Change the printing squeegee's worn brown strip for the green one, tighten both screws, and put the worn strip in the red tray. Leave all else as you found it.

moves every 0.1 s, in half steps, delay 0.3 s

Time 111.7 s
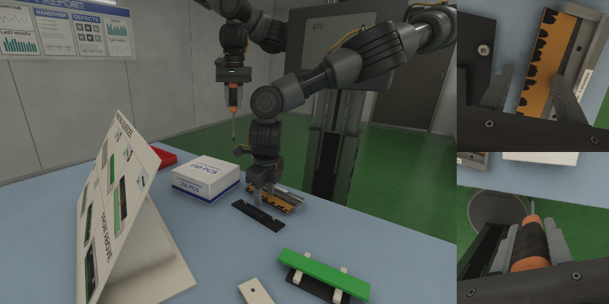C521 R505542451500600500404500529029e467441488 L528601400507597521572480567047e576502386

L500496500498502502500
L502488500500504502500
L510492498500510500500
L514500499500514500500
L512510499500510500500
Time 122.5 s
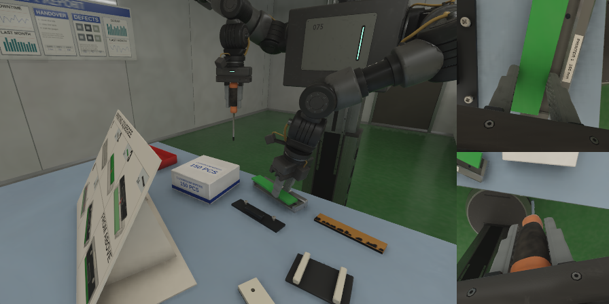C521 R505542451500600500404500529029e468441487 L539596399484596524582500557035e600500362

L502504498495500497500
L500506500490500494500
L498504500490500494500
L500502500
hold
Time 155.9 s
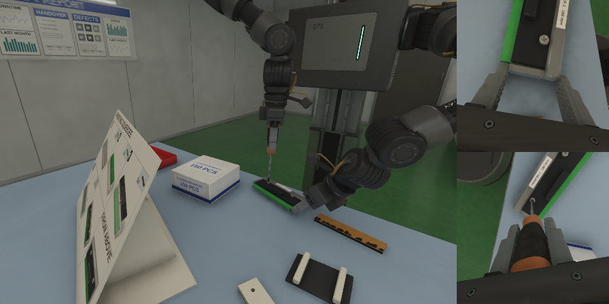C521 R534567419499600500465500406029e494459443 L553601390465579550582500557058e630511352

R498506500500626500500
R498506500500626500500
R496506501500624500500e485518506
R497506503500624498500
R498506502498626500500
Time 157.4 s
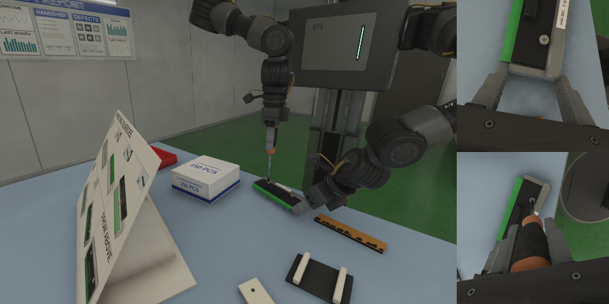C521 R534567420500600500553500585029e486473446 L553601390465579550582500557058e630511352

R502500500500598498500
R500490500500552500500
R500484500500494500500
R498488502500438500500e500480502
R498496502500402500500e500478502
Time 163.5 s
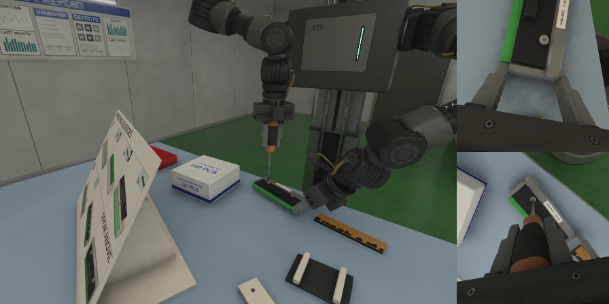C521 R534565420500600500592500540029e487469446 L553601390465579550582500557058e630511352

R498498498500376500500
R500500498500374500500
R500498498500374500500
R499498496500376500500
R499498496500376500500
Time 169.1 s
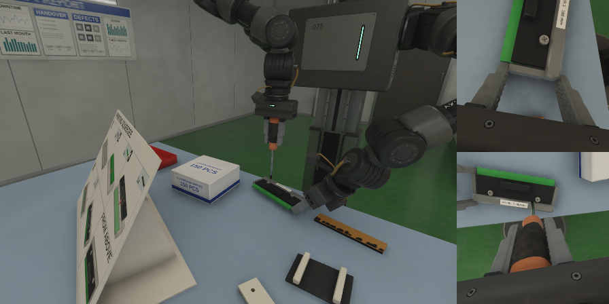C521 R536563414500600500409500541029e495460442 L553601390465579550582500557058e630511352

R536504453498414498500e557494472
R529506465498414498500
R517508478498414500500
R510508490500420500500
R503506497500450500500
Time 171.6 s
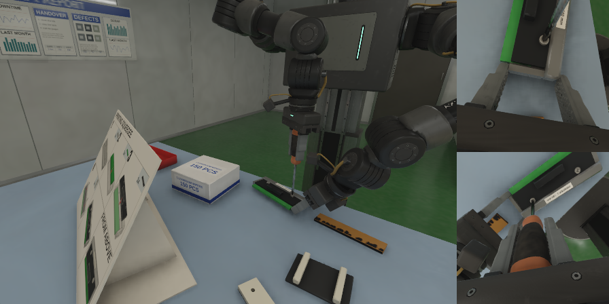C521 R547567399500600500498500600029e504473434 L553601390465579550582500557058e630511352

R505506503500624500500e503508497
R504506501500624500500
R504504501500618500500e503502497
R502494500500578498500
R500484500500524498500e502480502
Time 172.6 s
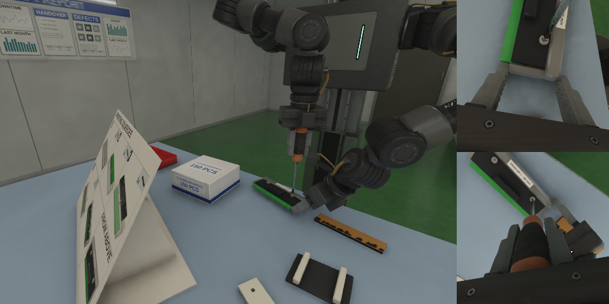C521 R548565400500600500598500522029e505469434 L553601390465579550582500557058e630511352

R498498498500376500500
R498498498500376500500
R497500497500376500500
R499500496500376500500e518468500
R499500496500376500500
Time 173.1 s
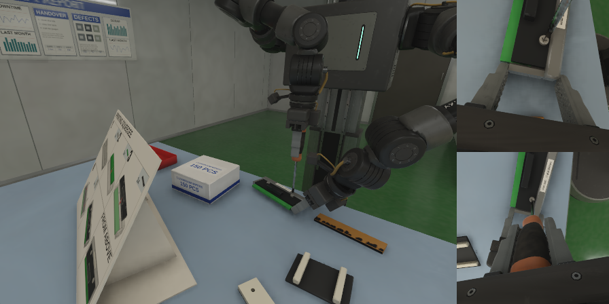C521 R548565399500600500527500596029e508463434 L553601390465579550582500557058e630511352

R500498498498376500500
R502498498500376498500e506488501
R502498498500374500500e496502501
R502500498500374500500
R504500499500374500500e502506498
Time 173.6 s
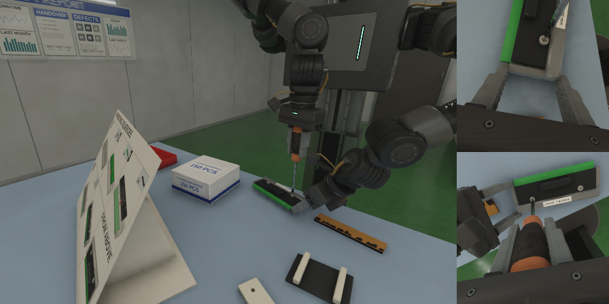C521 R548565398500600500419500558029e512457433 L553601390465579550582500557058e630511352

R504498499500376500500
R504498499500376500500e500500500
R502498500500376500500e500502500
R502500502500378498500e494504501
R503500503500376498500e500498500
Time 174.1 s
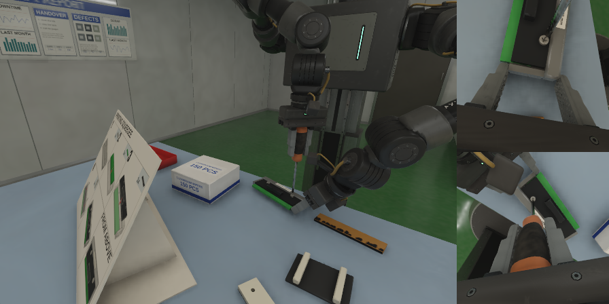C521 R548565398500600500413500451029e513457433 L553601390465579550582500557058e630511352

R503500503500374500500e500500500
R503500503500382500500
R500500502500426500500
R500498500500470500500
hold
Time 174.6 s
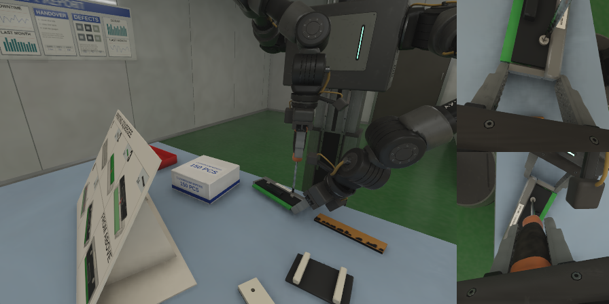C521 R549565398500600500493500400029e513458433 L553601390465579550582500557058e630511352

hold
R500498502500500500500
hold
hold
hold
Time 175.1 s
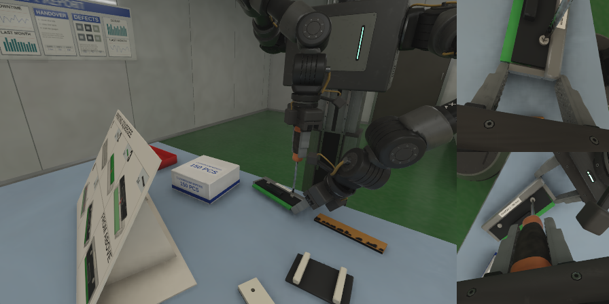C521 R549565399500600500516500401029e514457433 L553601390465579550582500557058e630511352

R498502498
R498506498e494510499
R498514500e495524495
R500518500500506500500e487530497
R500514498500542500500e483538498
R500506498500582500500e480534501
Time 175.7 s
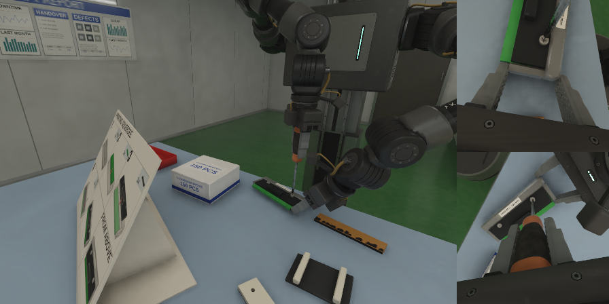C521 R549566399500600500516500401029e513459433 L553601390465579550582500557058e630511352

R498506498498608500500
R498506498498620500500
R495506497500626500500
R495506497500626500500e486530501
R496506499500626500500
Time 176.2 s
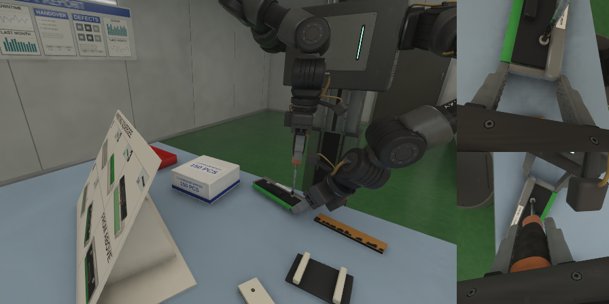C521 R549567398500600500448500415029e509467433 L553601390465579550582500557058e630511352

R496506501498626500500e490524502
R496506501498626500500
R496506501498624500500e492518502
R496506501500626500500e498504500
R497506503500626500500e495502503
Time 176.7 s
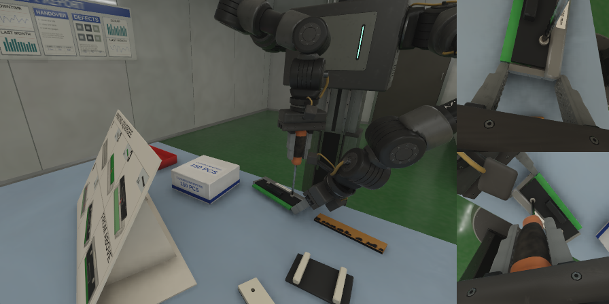C521 R548567398500600500401500510029e505473433 L553601390465579550582500557058e630511352

R498506502498626500500e498498502
R498506502500624502500
R498506502500626500500e500500500
R499506504500626500500e498500500
R501506504498626500500e500494500
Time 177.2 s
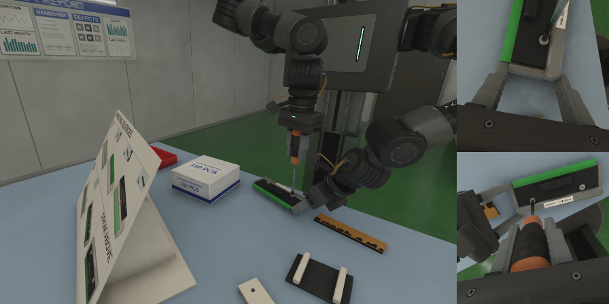C521 R547567399500600500465500594029e504474434 L553601390465579550582500557058e630511352

R502506502500626502500
R502506502500626500500e502504500
R502506502500628500500e500504500
R502506502500626500500e503504497
R502504500500616500500e505502497
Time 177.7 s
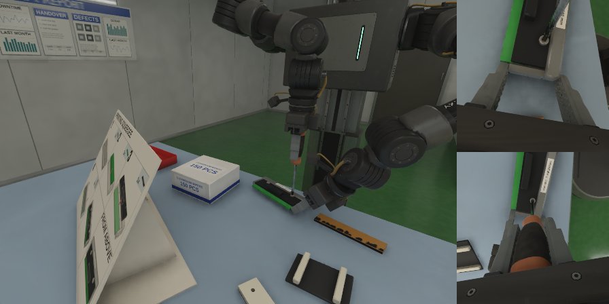C521 R548567399500600500569500573029e504473434 L553601390465579550582500557058e630511352

R502496500500576500500
R500486500500524500500
R498484500500464500500
R498492500500418500500
R498498500500392500500e508470500
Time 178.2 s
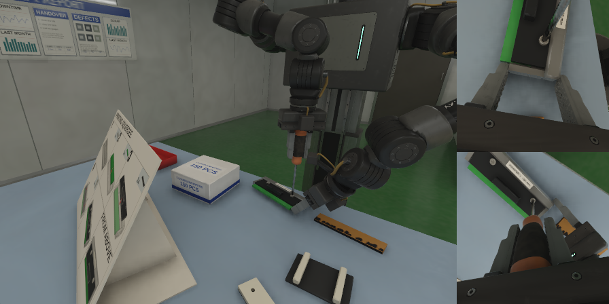C521 R548566399500600500600500507029e504473434 L553601390465579550582500557058e630511352

R498498498500380500500
R496498499500376500500
R498498498500376500500
R498500498500376500500
R497500497498376500500
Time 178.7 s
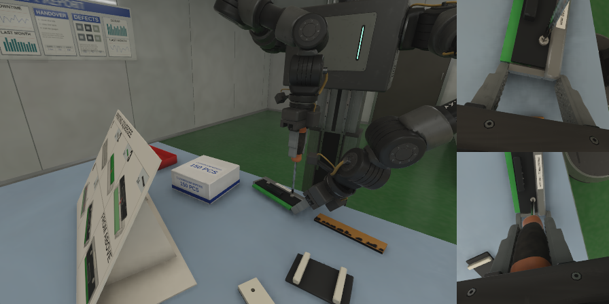C521 R548565399500600500557500582029e506466434 L553601390465579550582500557058e630511352

R499498496500374500500
R500498498500376500500e518468500
R502500498500378500500
R502498498500376500500e508486500
R502498498500374500500e502500500
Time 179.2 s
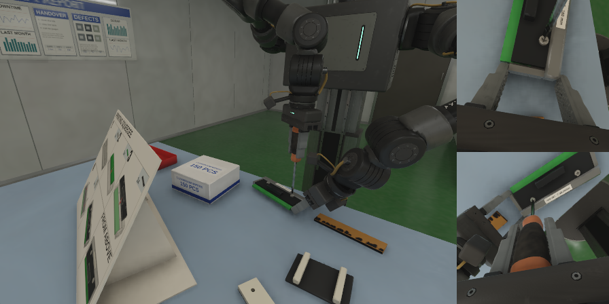C521 R547565398500600500451500587029e510460433 L553601390465579550582500557058e630511352

R502500498500374498500e500500500
R503500497500376500500e502504498
R504498499500378500500
R504500501500376500500e500502500
R502498502500376500500e498502500
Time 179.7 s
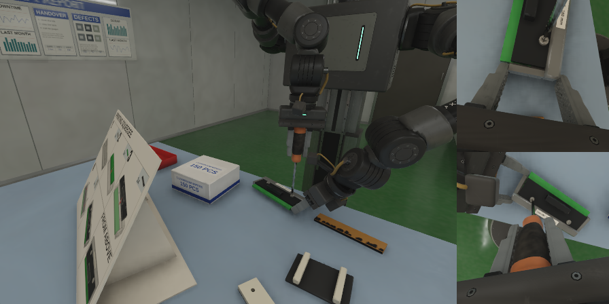C521 R548565398500600500400500494029e512458433 L553601390465579550582500557058e630511352

R502500502500376500500e498502500
R502498502500376500500e502496500
R503500503500376500500e498502500
R501498504500384500500
R500500502502424500500
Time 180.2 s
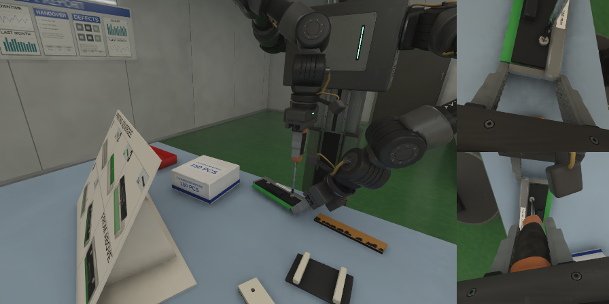C521 R549565398500600500461500408029e513458433 L553601390465579550582500557058e630511352

hold
hold
R500500502500500500500
hold
hold
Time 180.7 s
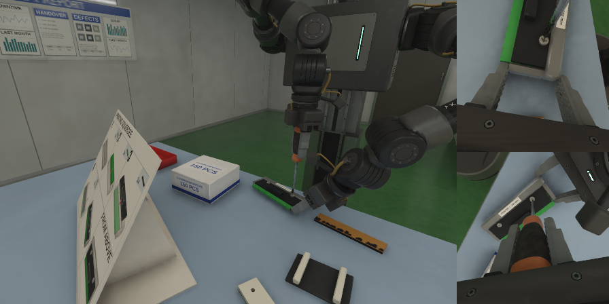C521 R549565398500600500516500401029e514457433 L553601390465579550582500557058e630511352

R500500502
R500506502
R500516502498498500500
R500518500498522500500
R500510498500564500500
R500504498500598498500
R498506498500616498500
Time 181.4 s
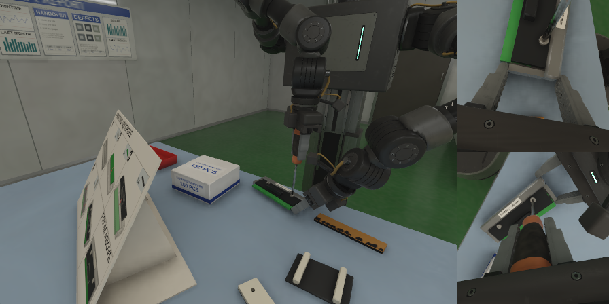C521 R549567399500600500511500401029e513459432 L553601390465579550582501557058e630511352

R498506498500624498500
R498506498500626498500
R498506498500626500500
R496506499500626498500
R496506501500626498500
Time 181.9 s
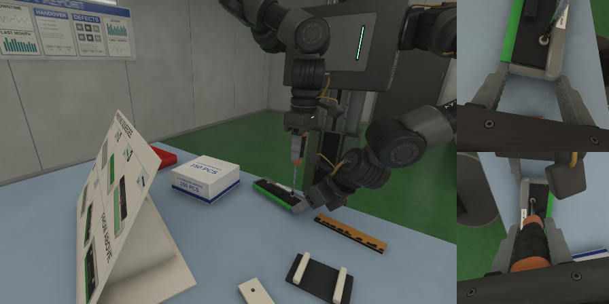C521 R549567398500600500423500437029e509467433 L553601390465579550582500557058e630511352

R496506501500626498500
R496506501500626500500e492514502
R497506503500626500500e496508501
R498506502500626500500e500500500
R499506504500626500500e498504500
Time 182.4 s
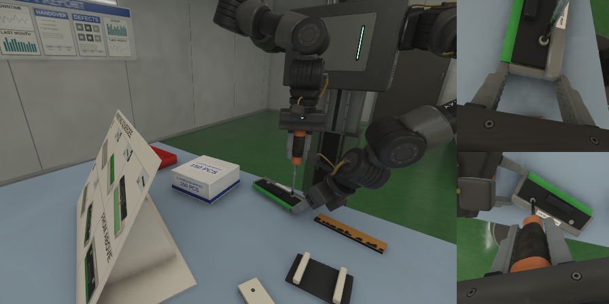C521 R548567398500600500409500542029e505474434 L553601390465579550582501557058e630511352

R499506504500626500500e502500500
R499506504500626500500e500504500
R501506504500624500500e502500500
R501506504500626500500e498506500
R501506504500626500500e500500500
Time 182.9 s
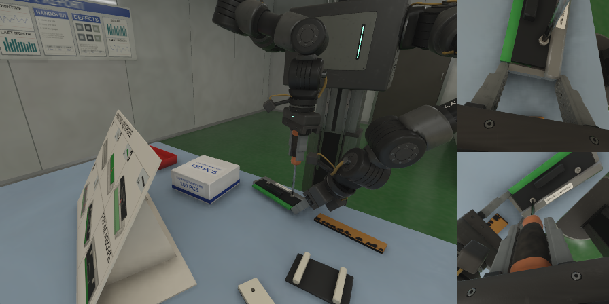C521 R548567399500600500498500600029e504473434 L553601390465579550582501557058e630511352

R500506502500626498500e500506500
R502506502502626500500e502508498
R502506502502626500500e505508497
R502500502500600500500
R500490502500552500500
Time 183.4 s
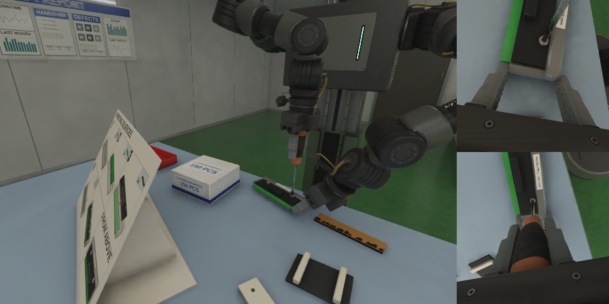C521 R548567400500600500589500546029e504474434 L553601390465579550582501557058e630511352

R500484500502492500500
R498486500502438500500e504472501
R498494500500402500500e508468500
R498498500500386500500
R496500499500380500500
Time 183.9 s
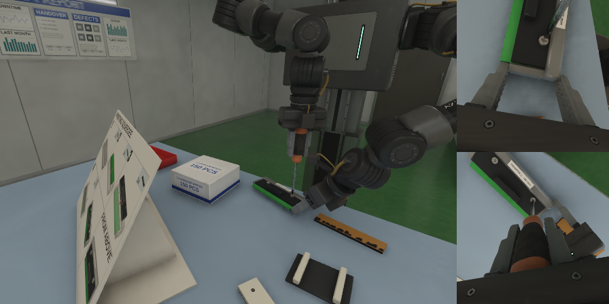C521 R548565400500600500595500532029e505471434 L553601390465579550582501557058e630511352

R496500499500376500500
R497498497500374500500
R497498497500374500500
R497498497500376500500
R500500498500376500500
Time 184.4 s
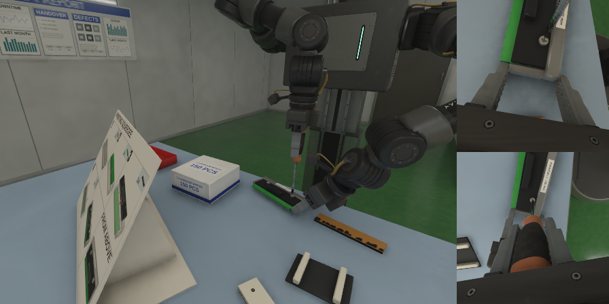C521 R548565399500600500527500596029e507465434 L553601390465579550582501557058e630511352

R502498498500374500500e520468499
R502498498500376500500
R502498498500376500500e508486500
R502500498500376500500e498500500
R502500498500376498500e498500500
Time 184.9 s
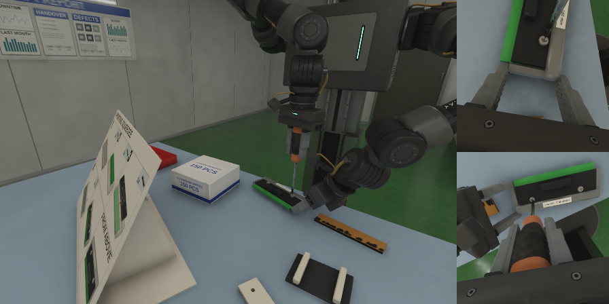C521 R548565398500600500425500566029e512458433 L553601390465579550582501557058e630511352

R504500499500376500500e500506498
R504498499500376500500
R504500501500376500500e502500500
R502498502500376500500
R502500502500376500500e500500500
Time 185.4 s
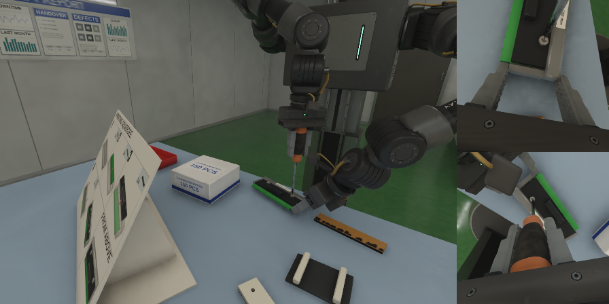C521 R548565398500600500408500462029e512458433 L553601390465579550582501557058e630511352

R502498502500376500500e500500500
R503500503500376500500e492504502
R501498504500402500500e494504501
R500500502500448500500
hold
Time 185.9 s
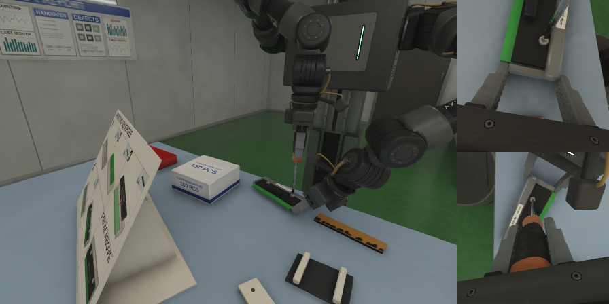C521 R549565398500600500493500400029e513458433 L553601390465579550582501557058e630511352

hold
hold
R498500502
R498504502
R500512502
R500518502500506500500
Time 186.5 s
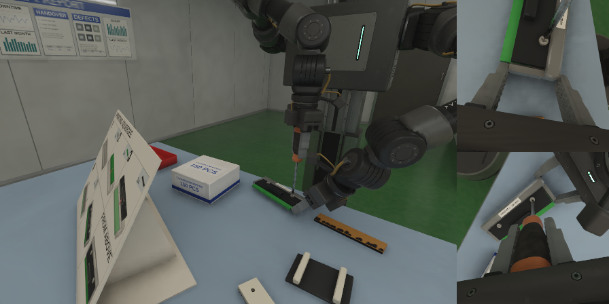C521 R549565399500600500516500401029e512459433 L553601390465579550582501557058e630511352

R500514500500542500500
R500506498500582500500
R498504498502610500500
R498504498500622500500
R496504499500624500500
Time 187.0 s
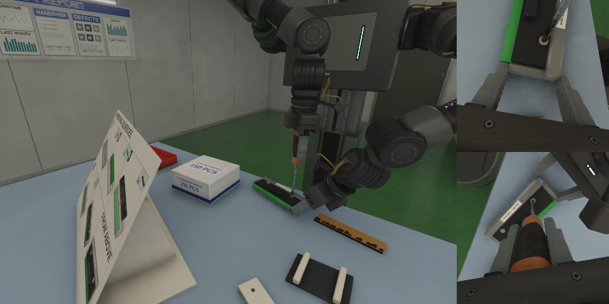C521 R549567399500600500488500401029e511462432 L553601390465579550582501557058e630511352

R496504499500626500500
R494506501500626500500
R496506501500626500500
R494506501500626500500e486528503
R495506503502626500500e496510501
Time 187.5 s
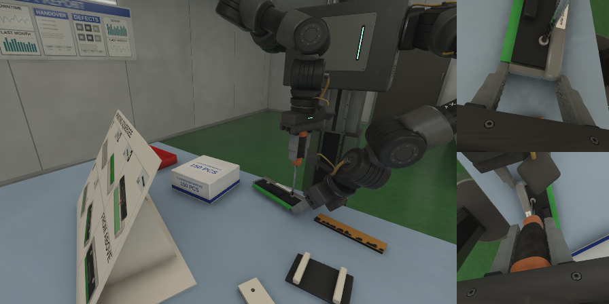C521 R548567398500600500406500466029e506471433 L553601390464579550582501557058e630511352

R497506503500626500500e498508500
R497506505500624502500e498500500
R497506505502624500500e500504500
R499506504502626500500e500498500
R499506506502626500500e500502500
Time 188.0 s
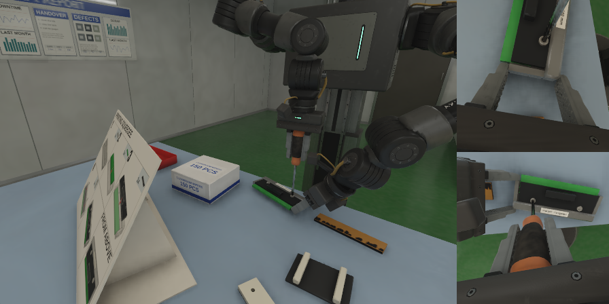C521 R548567398500600499428500570029e504474434 L553601390464579550582501557058e630511352

R501506506502624500500e502498500
R501506506502626500500
R503506503502626500500e505508497
R503506503502624500500e505504497
R503506503502624500500e507500496
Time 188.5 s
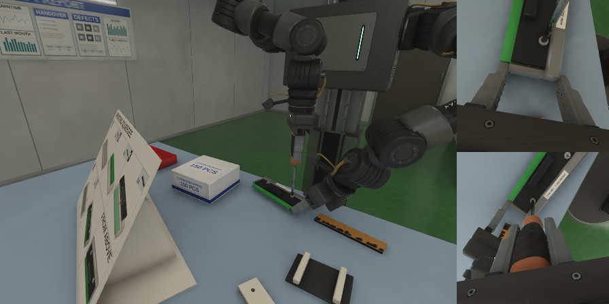C521 R547567399500600499531501595029e504474434 L553601390464579550582501557058e630511352

R503506503502626500500e500502500
R502504502502618500500
R502494502502576500500
R500486502500524500500
R498484502500464500500
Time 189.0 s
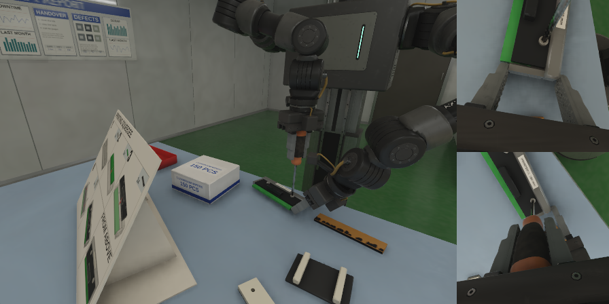C521 R548568400500600500600500509029e504474434 L553601390464579550582501557058e630511352

R498490500500418500500e502472502
R498498500500390500500e506468501
R498500498500380500500
R498500498500378500500
R498498498500376500500
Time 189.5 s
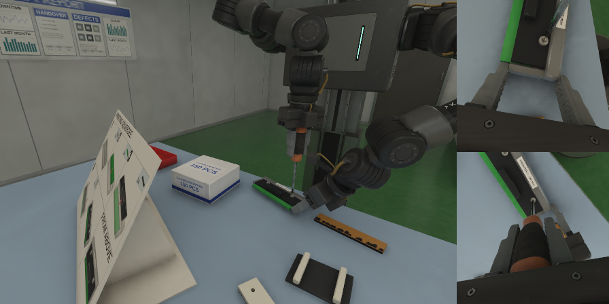C521 R548565400500600500586500550029e505470434 L553601390465579550582501557058e630511352

R498498498500376500500
R497498497500376500500
R499500496500378500500
R501500496500376500500
R502498498500376500500e524470497
